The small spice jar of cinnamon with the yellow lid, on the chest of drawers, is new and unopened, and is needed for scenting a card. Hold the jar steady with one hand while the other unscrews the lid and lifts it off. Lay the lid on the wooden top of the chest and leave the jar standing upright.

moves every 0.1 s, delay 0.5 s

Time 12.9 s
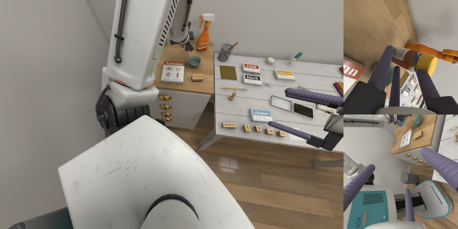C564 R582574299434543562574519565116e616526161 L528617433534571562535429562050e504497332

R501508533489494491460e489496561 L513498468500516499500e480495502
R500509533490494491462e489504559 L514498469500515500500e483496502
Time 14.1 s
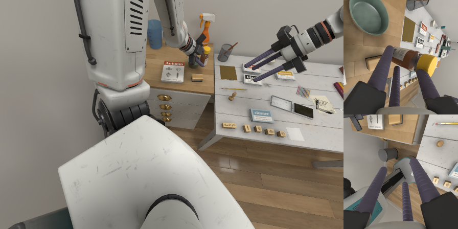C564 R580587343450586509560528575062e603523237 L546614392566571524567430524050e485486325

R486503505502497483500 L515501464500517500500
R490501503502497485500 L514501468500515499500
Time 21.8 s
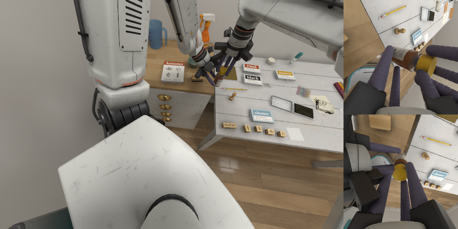C564 R562602358500600499556500583037e576525262 L562616358568571483569430483050e486487326

R500499498500452500500
R500499498500453500500e510519504
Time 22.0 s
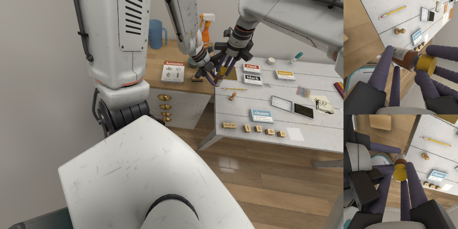C564 R562602358500600500553500585037e576525261 L562616358569571484569430484050e486487326

R500499498500453500500
R500499498500453500500e508519504
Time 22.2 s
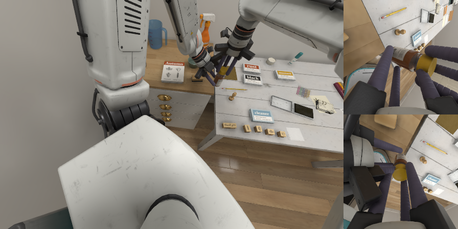C564 R562601359500600500534500594037e578527262 L562616359569571485569429485050e486487326

R500499499500453500500
R500500499500453500500e505519504
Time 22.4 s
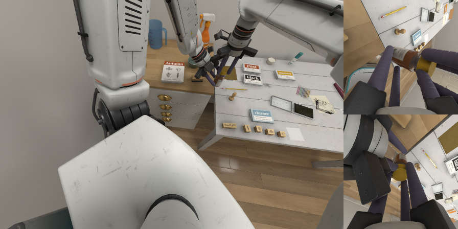C564 R562602358500600500497500600037e581530262 L562616358569571484569429483050e486487326

R500499499500453499500
R500499498501454499500e505520504
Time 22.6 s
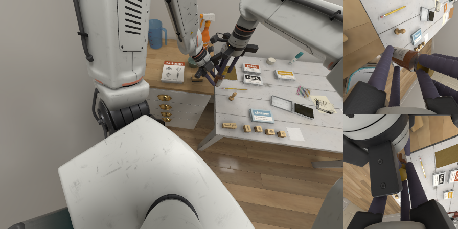C564 R562601358500600500461500592037e583533262 L562616358569571483569429483050e486487326

R500499498501455500500
R500500498500456500500e502518503
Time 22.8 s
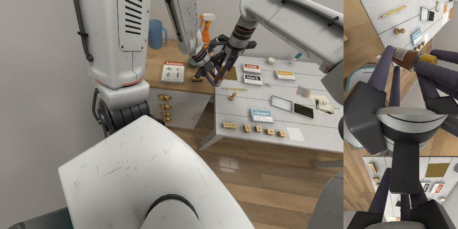C564 R562601358500600500431500572037e585537263 L562616358569571483569429483050e486488327

R500500499500456499500 L499498499499500500500
R500500499501455499500e501518504 L499498499
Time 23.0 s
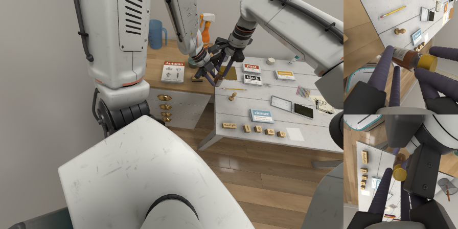C564 R562602358500600499410500543037e587541263 L562616358569571483569429483050e486488327

R500500499501455500500
R500500498501455500500e500518504
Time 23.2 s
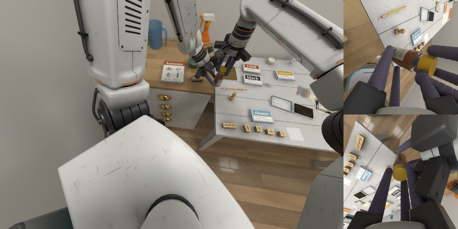C564 R562601358500600500400500508037e588545264 L562616358569571484569429483050e486488327

R500500498501456499500e499520504
R500500499501455499500
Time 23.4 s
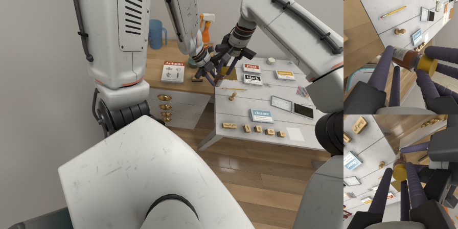C564 R562601358500600499403500474037e589548264 L562616358568571484569430483050e486487326

R500500499501454500500e496520506
R500500499501454500500
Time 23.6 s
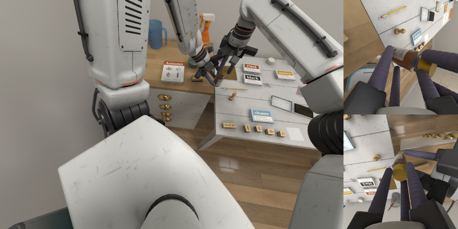C564 R562601358500600499418500443037e589552265 L562616358569571484569429483050e486488326

R500500498501454499500e495520505
R500500498501453499500
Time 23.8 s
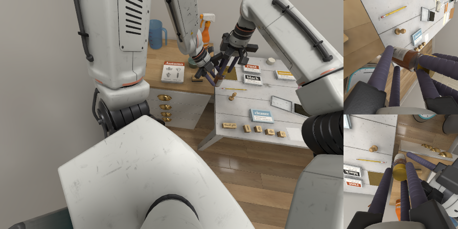C564 R562601358500600499442499418037e589555266 L562616358568571484569430483050e486487326

R499501499501453500500e495518504
R500500499501454500500e492519505
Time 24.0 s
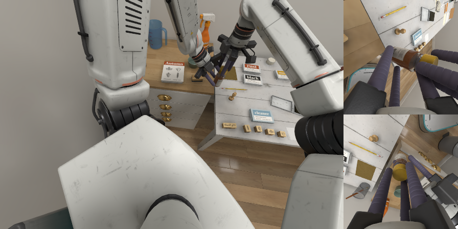C564 R562601358500600499474499404037e588559266 L562616359568571484569430483050e486487326

R500500498501453500500
R499500498501451500500e490519505
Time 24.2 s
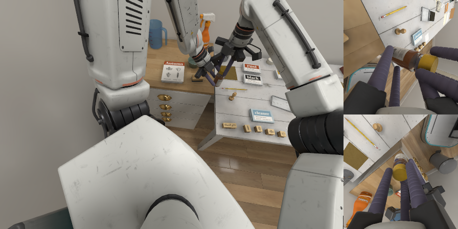C564 R562601358500600499509499400037e588562267 L562616359568571484569430483050e486487326

R499499498501457499500
R499499499501469499500e496503503
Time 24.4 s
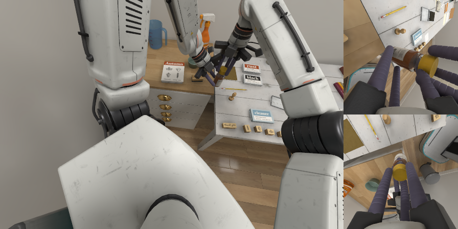C564 R562601358500600499544499410037e587567268 L562617358568571484569430483050e486488326

R499497498500482500500
R500494498500492500500e500491501
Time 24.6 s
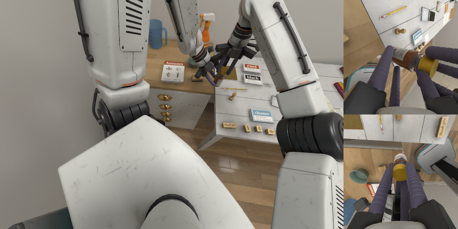C564 R562601358500600499573499431037e585569269 L562616359568571484569430483050e486487326

R500494498e502491499
R499496498
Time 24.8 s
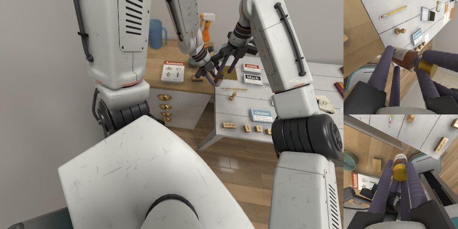C564 R562601358500600500593500463037e584573270 L561616358568571483569430483050e486487326

hold
hold
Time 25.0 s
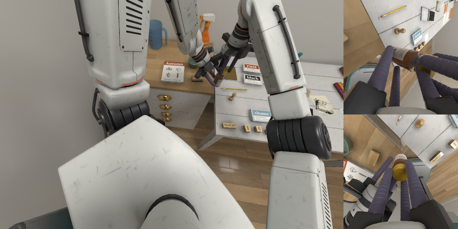C564 R562601359501600500599499487037e583574270 L562616358568571483569430484050e486488326

hold
hold
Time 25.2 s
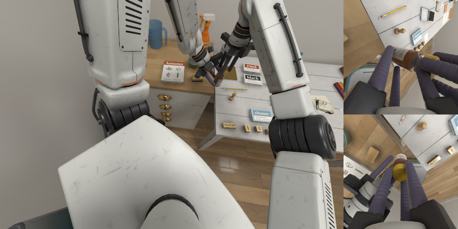C564 R562600359501600500600499494037e584573270 L561616358569571483569429484050e486488326

hold
hold
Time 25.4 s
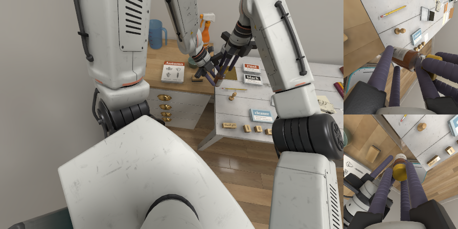C564 R562599358501600500600499494037e584571269 L561616358568571483569429483050e486487326

hold
hold
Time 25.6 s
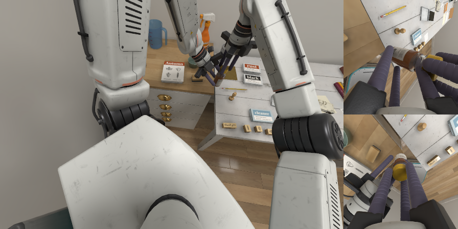C564 R562599359501600500600499494037e584571269 L561616358569571483569429484050e486487326

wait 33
R500496498
R500493498e500492500
R499489499500502500500e500484499
R498486499501504500500e500480501
R496486501502507501500e500481500 L498499502500498500500
R494489503502510501500e498483499 L496498507500495500500
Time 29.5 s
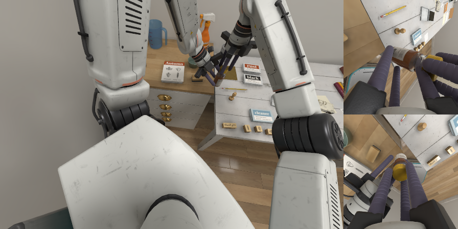C564 R562599359500600500600499494037e584571269 L561616358569571483569429484050e486487326

R493494505503513501500e498483500 L492498516500491500500
R491497506503516501500e498485498 L489497524500487500500
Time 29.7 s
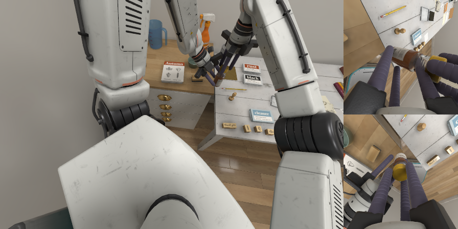C564 R562598359501600500600499494037e585569269 L561616358569571483569429484050e486488326

R492503505503516501500e498490501 L486496530501484500500
R493511505503514501500 L483496534501482500500
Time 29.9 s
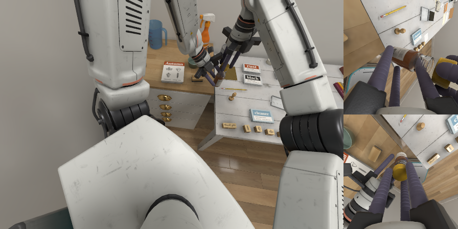C564 R561595359501600501599499490037e585565269 L561616359569571483569429484050e486488327

R494520504503511500500 L483496536500482500500
R495529502502509500500 L483495536500481500500
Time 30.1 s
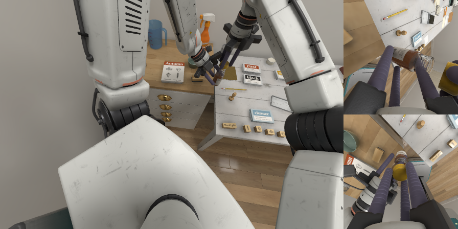C564 R560593360500600502598500481037e585560269 L560616361569571487570429488050e485487327

R496534502502508500500 L483495536501481500500e503501499
R497536502502508501500 L483495536501481500500e504502500
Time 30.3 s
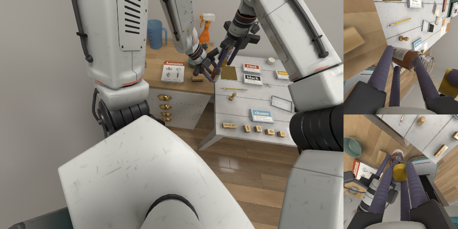C564 R558593362500600504595501468037e585557268 L558616368570571494571429496050e485487326

R496537502501507501500 L483496537501481500500e510502500
R496537501501507500500 L483496536501481500500e514503500
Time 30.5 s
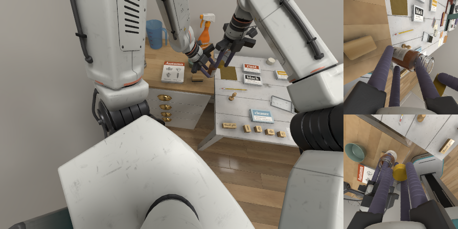C564 R557597363500600506591503459037e585556268 L554615376570571504571429505050e484487326

R496536501502507500500 L483496536500481500500
R497535501502506500500e498523501 L483497536500481500500
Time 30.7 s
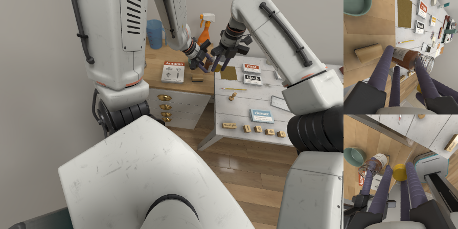C564 R556604364501600507588503453037e586559268 L550614384569571514569430516050e485487325

R498532500501504500500e497524500 L482499536501481501500
R499529499 L483500536501481501500
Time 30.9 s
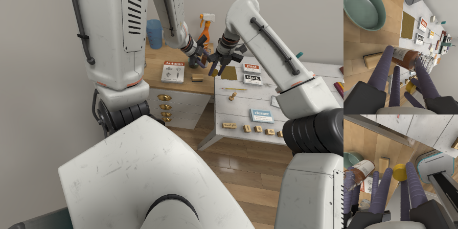C564 R555612365500600508585504448037e587564268 L546614393566571524566429525050e485486325

R500523499 L484501535501481500500
R500516499 L483503535501481500500
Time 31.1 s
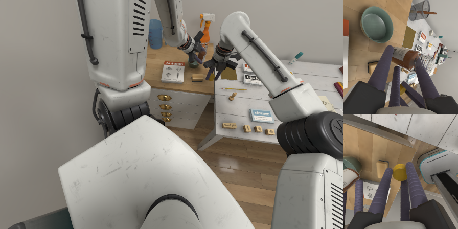C564 R554621366501600509582504443037e587569268 L543613401562571534562429535050e487487324

R499510498 L483507535501481500500
R500505498 L484510534501481500500e530521512
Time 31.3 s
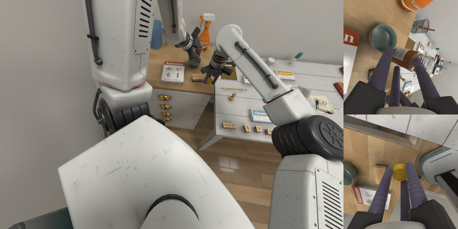C564 R554629366501600510580505440037e587573268 L539613410556571542556430544050e491488325

L485514532500481501500e534526512
R500499499500501500513 L486518530500481501500
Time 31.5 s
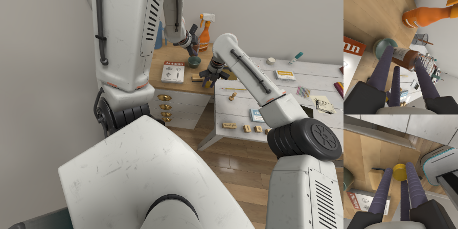C564 R553636366501599510579505439037e587578268 L535614418549571550549430551050e495490325

L488522526501482500500
L490525521501484500500
